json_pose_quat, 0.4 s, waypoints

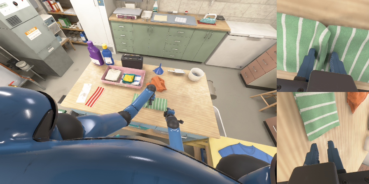R 444 -182 62, 72 -1 -70, 70 -2 72, 22. L 520 2 21, 1 0 -100, -1 -100 0, 34. Base. Camera 98 14 851, 52 11 -85, 21 -98 0
{"right": {"position": [0.444, -0.182, 0.062], "rotation": [0.276, 0.658, 0.645, 0.275], "gripper": 0.022}, "left": {"position": [0.520, 0.002, 0.021], "rotation": [0.002, -1.000, 0.003, -0.003], "gripper": 0.034}, "base": [0.000, 0.000, 0.000]}

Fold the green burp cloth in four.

{"right": {"position": [0.444, -0.182, 0.061]}, "left": {"position": [0.518, 0.002, 0.016], "rotation": [0.002, -1.000, 0.004, -0.003], "gripper": 0.036}}
